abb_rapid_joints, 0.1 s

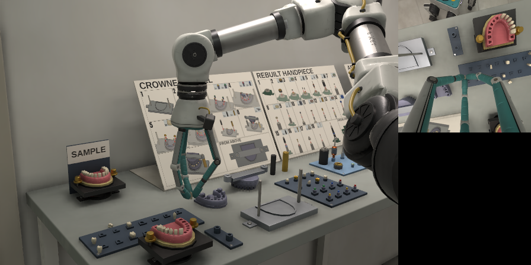R joints 38 124 -37 116 -65 74 -167, 351 -480 68, 1 0 -100, 99 -16 0, 2, tips 0 -7 200, 8 6 200, -4 3 199. Torso joints 213. Base. Camera 390 366 417, -6 -97 -25, -100 6 1
MoveAbsJ [38.1,123.6,-36.7,115.5,-64.8,73.9,-167.3], vmax, fine, tool0;
g_MoveTo 2.1;
Set_thumb [0.0,-6.9,199.7];
Set_index [8.3,5.9,200.0];
Set_middle [-4.4,3.0,199.2];
Set_torso [213.4];
Set_base [0.0,0.0,0.0];

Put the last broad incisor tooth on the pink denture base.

MoveAbsJ [36.1,127.4,-32.0,120.2,-61.7,71.2,-148.9], vmax, fine, tool0;
g_MoveTo 0.0;
Set_thumb [0.0,-2.1,198.3];
Set_index [2.6,1.8,197.8];
Set_middle [-0.8,0.1,197.1];
